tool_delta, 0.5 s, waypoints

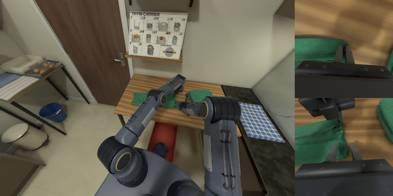R 269 674 535, -2 64 77, 99 10 -6, 37. L 262 699 659, 4 97 22, 100 -3 -5, 6. Base. Head 29 49. Camera 719, 0 75 66, 100 0 0

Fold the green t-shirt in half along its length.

R501500502500500500500 L499500501500500500495 B500500500 E501500
